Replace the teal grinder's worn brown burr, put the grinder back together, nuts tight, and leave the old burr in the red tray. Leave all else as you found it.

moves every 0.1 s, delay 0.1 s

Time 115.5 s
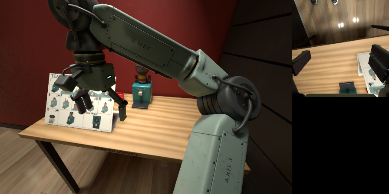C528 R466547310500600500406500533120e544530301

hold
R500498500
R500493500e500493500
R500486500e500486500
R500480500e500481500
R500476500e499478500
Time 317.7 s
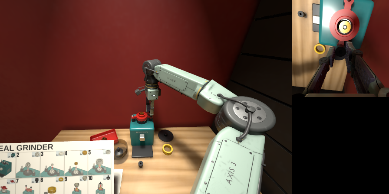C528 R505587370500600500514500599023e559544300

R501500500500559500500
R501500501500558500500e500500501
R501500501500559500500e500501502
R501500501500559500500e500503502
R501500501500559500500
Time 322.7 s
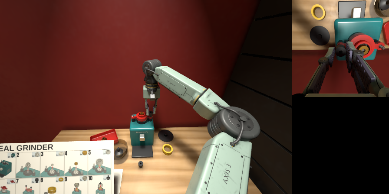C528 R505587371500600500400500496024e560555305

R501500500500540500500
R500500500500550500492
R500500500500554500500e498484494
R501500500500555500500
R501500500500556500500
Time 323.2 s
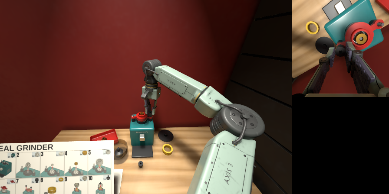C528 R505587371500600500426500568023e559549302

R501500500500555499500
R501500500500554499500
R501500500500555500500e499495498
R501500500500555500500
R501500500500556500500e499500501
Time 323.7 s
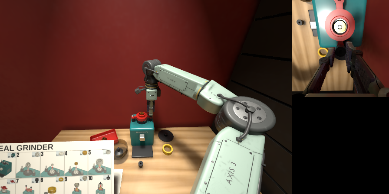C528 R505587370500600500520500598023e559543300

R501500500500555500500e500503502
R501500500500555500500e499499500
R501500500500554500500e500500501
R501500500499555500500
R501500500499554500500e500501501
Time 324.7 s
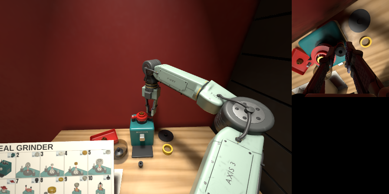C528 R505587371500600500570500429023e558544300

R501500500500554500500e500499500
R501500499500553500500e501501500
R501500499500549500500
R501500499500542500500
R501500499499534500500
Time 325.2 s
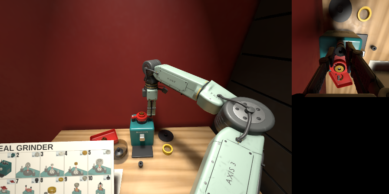C528 R505587371500600500487500401023e558543299

R501500500499527500500
R501500500500516500500
Re500501501
hold
hold
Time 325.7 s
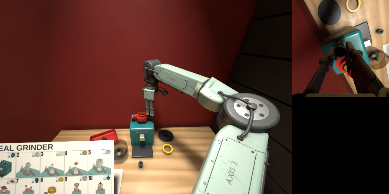C528 R505587371500600500463500407023e558541299

R501499500500501500513
R501498500
R500498500
R499496500
R499488499500497499500
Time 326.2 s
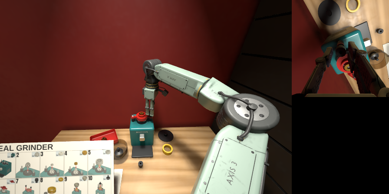C528 R505587371500600500462500407036e558541299

R499481498500490500500
R497483491500474500500
R495492483500457500500
R492508472500449500500
R489522462500446500500e522524494
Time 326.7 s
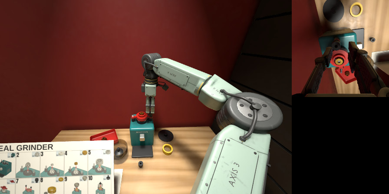C528 R503581363500600500519500402036e560542297

R487531457500446500500
R486535454499445500500
R486535453499445500500
R486537452499444500500e516523493
R487541455499445500500e513521494
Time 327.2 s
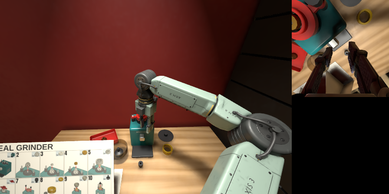C528 R496598341500600501590500457036e572557293

R488544461499446500500e509529500
R491549470498444500500e509541504
R494548482499447500500e505541505
R496540489499454500500e503535504
R499526496499466500500
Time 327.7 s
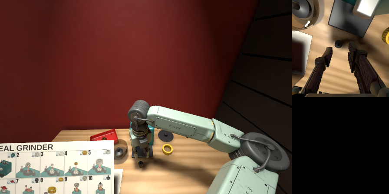C528 R491624325500600500581500559036e575575294

R500514499500479500500
R500505500
hold
hold
R500505500
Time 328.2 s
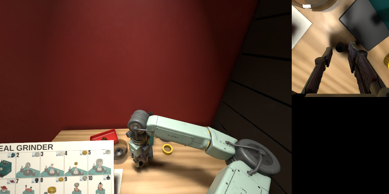C528 R491628324500600500568499573036e575579294

R500510500
R500512500
R499511500500500500481
R499507500
hold
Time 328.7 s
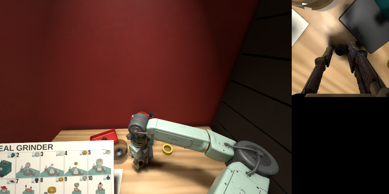C528 R491633324500600500569500573034e575581295

hold
hold
hold
R500500500500500500492
hold
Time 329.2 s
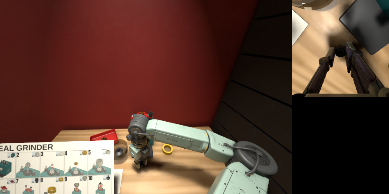C528 R491633324500600500569500573023e575581294

hold
R500490500500496500500
R500478500500489500500
R500464501499473500500e498474500
R500453502499455500500e496464499
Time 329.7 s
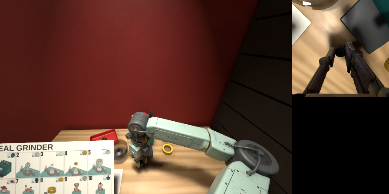C528 R491624325500600500552500585023e575575294

R498447507500446500500e493462500
R496446515500443500500e489461502
R493450527499442500500e482472513
R490457536500443500500
R488465545500442500500
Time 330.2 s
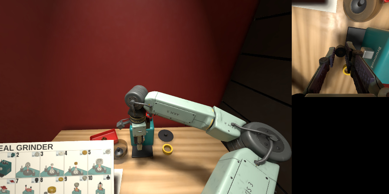C528 R489599333500600500462500592023e567560300

R487473550500444500500
R486476552501444500500
R485477553502443500500e462495527
R488482545502446499500e467484517
R490484539502446499500e470484513
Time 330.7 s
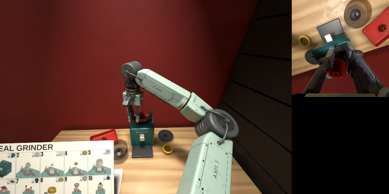C528 R481583361500600499400500502023e549559314

R493492528501453500500e481487506
R496501517501461500500e492483498
R498503509501475500500e498485495
Re500493497
hold
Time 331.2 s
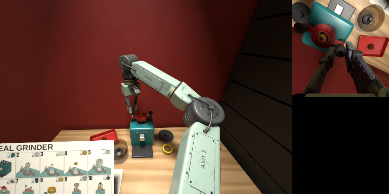C528 R479582370500600500415500447023e543552315

hold
R500501500
R500502500
R500505500
R500506500
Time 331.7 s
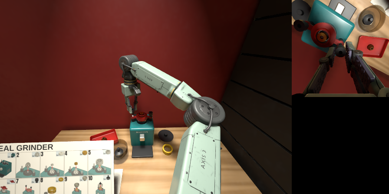C528 R479583370500600500415500447023e543552315

R500506500
R501505500
R501506500
R500506500
R500506500
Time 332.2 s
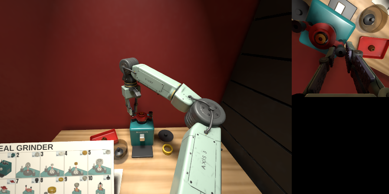C528 R479586370500600499415500447023e544554315

R500504500
R500502500
hold
hold
R501502500500514500500
R501502500500530500500
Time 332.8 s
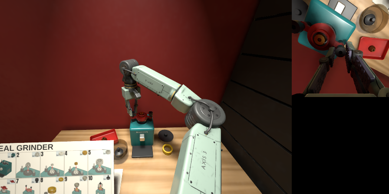C528 R479587370500600500411500454023e545554315

R500502500500543500500
R500502500500552500500
R500502501500556500500
R501502501500558500500
R501502501500557500500
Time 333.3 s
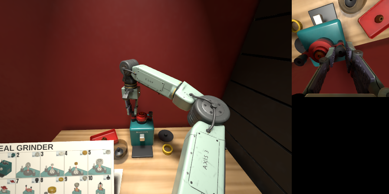C528 R479587370500600500415500553023e545549313

R501502501500557499500
R501502501500559499500
R501502501500558500500e501496497
R501502501500557500500
R501502501500557499500e500502501
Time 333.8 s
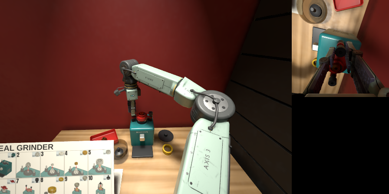C528 R479587370499600500495500600023e544544310

R501502500500558499500
R501502500500559500500e501503501
R501502500500559500500
R501502500500558500500e500502501
R501502500500557500500e501503502
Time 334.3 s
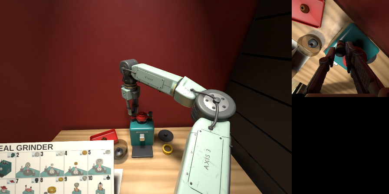C528 R479587370500600501586500552023e545544310

R501502500499556500500e500500500
R501502500499558500500e500501501
R501502500499558500500
R501502500499557500500e500502501
R501502500500557500500e501502500
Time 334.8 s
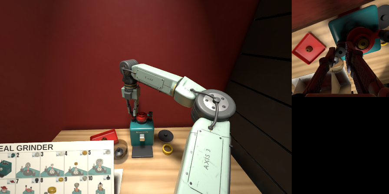C528 R479587370500600500587500451023e545544311

R501502500500557500500e501503501
R501502500500555500500e500501501
R501502500500549500500
R501502500500535500510
R501502500500506500503
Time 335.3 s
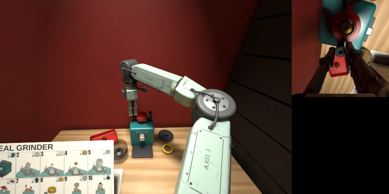C528 R479587370500600500514500401027e544542310

R500501500500478500508
R500500500500458500500
R499499500500446500500
R500500500500441500500
R500500500500441500500e501517508
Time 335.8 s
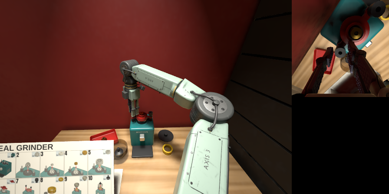C528 R479587370500600500585500448032e545548312

R500500500500442500500
R500500500500441500500
R500500500500441499500
R500500500500441500500e499500500
R500500500500441500500
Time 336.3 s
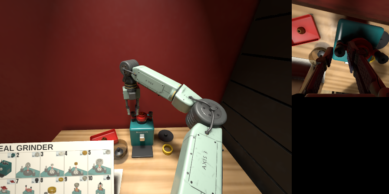C528 R479587370500600500584500554032e545553315

R500500500500441500500e500502501
R499500500500441500500e500497499
R500500500500442500500
R501500499500442500500e501501500
R500500500500440500500e501497498
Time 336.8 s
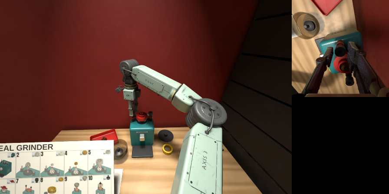C528 R479587370500600500490500599032e545554315

R500500500500441500500
R500499500500442500500e500501500
R500500500500442500500e500498499
R500500500500441500500
R500500500500440500500e500499500
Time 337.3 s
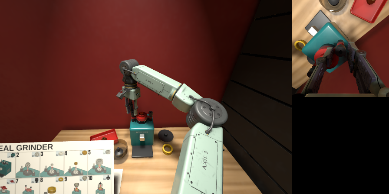C528 R479587370500600500411500546032e545554315

R500500501500442500495e500497499
R500499500500451500500
R500500500500462500500
R500501500500479500500
R500500500500492500500
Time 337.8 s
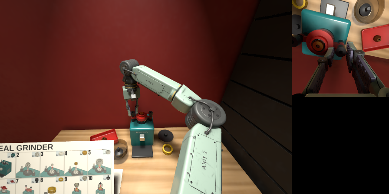C528 R479587370500600500405500469027e545555315

hold
hold
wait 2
R500500500500515500490
R500500500500531500500
R500500500500545500500
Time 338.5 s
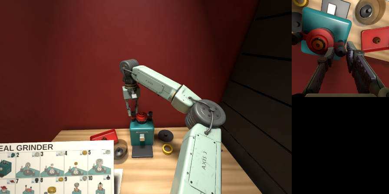C528 R479587370500600500400500490024e545554315

R501500500500554500500
R501500500500559500500
R501500500500560499492
R501500501500560499500
R501500501500559500500
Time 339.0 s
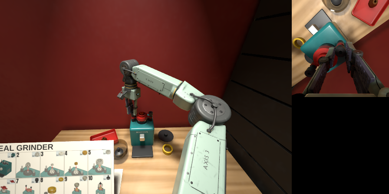C528 R479587370500600500443500582023e545547312

R501500501500559500500
R501500501500560499500e499494497
R501500500500559499500e500501500
R501500500500560500500e500502501
R501500500500559500500
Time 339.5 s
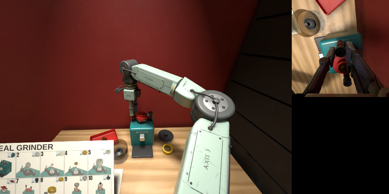C528 R479587370500600500548500588023e545544310

R501500500500559500500e500500501
R501500500500559500500
R501500500500559500500e500502501
R501500500499559500500
R501500500499558500500e500503502
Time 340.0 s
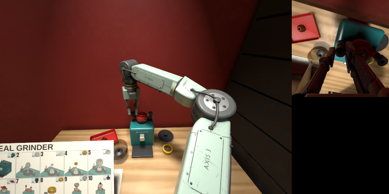C528 R479587370500600500600500496023e544543310

R501500500500559500500e501502501
R501500500500560500500e501501500
R501500500500559500500e500499500
R501500500500558500500e500501501
R501500500500550500500e500503502
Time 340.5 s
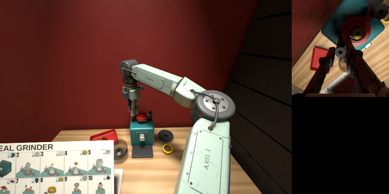C528 R479587370500600500542500409023e545544310

R501500500500536500510
R501500500500506500503
R501500500500478500509
R499500500500457500500
R499500500500446500500
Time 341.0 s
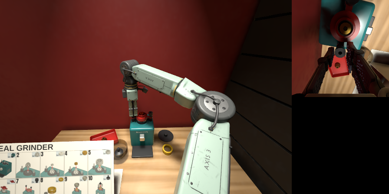C528 R479587370500600500537500407031e545547311

R500500500500441500500e500516508
R500500500500442500500
R500500500500442499500
R499500499500441499500
R499500500500441500500e500501500
